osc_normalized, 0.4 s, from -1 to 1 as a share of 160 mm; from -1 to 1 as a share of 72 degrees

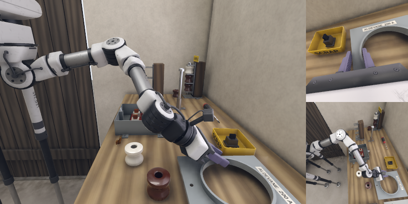R 923 -249 38, 81 1 -58, 0 -100 -2, 31. Base. Camera 718 -602 330, 3 94 -33, 100 -3 1

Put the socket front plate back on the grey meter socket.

[0.003, -0.004, 0.007, -0.002, 0.000, 0.000, 0.98, 0.000, 0.000, 0.000]
